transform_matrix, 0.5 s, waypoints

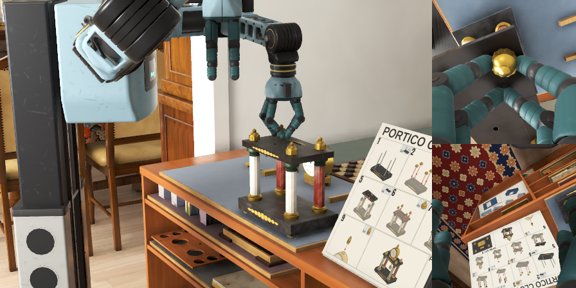R 269 -231 424, 0 0 -100, 0 100 0, 112, tips 19 -66 131, 19 66 131, -19 66 131, -19 -66 131. L 403 183 206, 0 0 -100, 99 15 0, 18, tips 19 17 130, 19 -17 130, -19 -5 129, -19 5 129. Base. Camera 276 -1463 603, -2 97 -25, 100 1 -2
right matrix: -1.000 0.000 -0.002 0.269 0.000 1.000 -0.001 -0.231 0.002 -0.001 -1.000 0.424; gripper: 0.112; thumb: 0.019 -0.066 0.131; index: 0.019 0.066 0.131; middle: -0.019 0.066 0.131; ring: -0.019 -0.066 0.131
left matrix: -0.149 0.989 0.000 0.403 0.989 0.149 0.000 0.183 0.001 0.000 -1.000 0.206; gripper: 0.018; thumb: 0.019 0.017 0.130; index: 0.019 -0.017 0.130; middle: -0.019 -0.005 0.129; ring: -0.019 0.005 0.129
base: 0.000 0.000 0.000

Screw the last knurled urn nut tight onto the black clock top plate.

right matrix: -1.000 0.000 -0.002 0.268 0.000 1.000 0.000 -0.231 0.002 0.000 -1.000 0.424
left matrix: 0.840 0.542 -0.002 0.385 0.542 -0.840 0.000 0.191 -0.001 -0.001 -1.000 0.207; gripper: 0.003; thumb: 0.018 -0.001 0.122; index: 0.019 0.012 0.116; middle: -0.019 0.018 0.114; ring: -0.019 -0.018 0.114
